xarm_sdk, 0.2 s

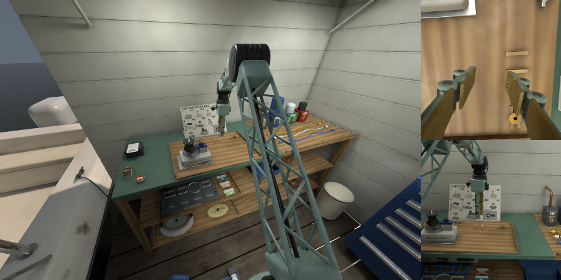R 968 -226 152, -1 1 -100, 98 -19 -1, 58. Base. Camera 64 181 722, 79 -27 -55, -33 -94 0
arm.set_servo_cartesian([968.4, -226.1, 152.3, -179.2, -0.4, 78.9])
arm.set_gripper_position(282)
base.move(0.0, 0.0, 0.0)

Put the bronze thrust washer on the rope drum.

arm.set_servo_cartesian([985.8, -270.7, 130.3, -179.9, 0.2, 79.8])
base.move(-0.1, 0.0, 0.0)
